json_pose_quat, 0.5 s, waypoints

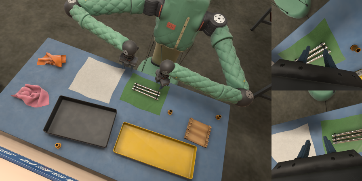R 567 -221 109, 0 0 -100, 0 100 0, 45. L 588 21 85, 0 0 -100, 75 66 0, 45. Base. Camera 1199 -26 1089, -45 -8 -89, -35 93 9
{"right": {"position": [0.567, -0.221, 0.109], "rotation": [0.002, 0.000, -1.000, 0.001], "gripper": 0.045}, "left": {"position": [0.588, 0.021, 0.085], "rotation": [0.002, 0.413, 0.911, -0.001], "gripper": 0.045}, "base": [0.000, 0.000, 0.000]}

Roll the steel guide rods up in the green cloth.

{"right": {"position": [0.539, -0.176, 0.083], "rotation": [-0.002, -0.005, -1.000, 0.000]}, "left": {"position": [0.547, 0.057, 0.077], "rotation": [-0.001, 0.125, 0.992, -0.001]}}
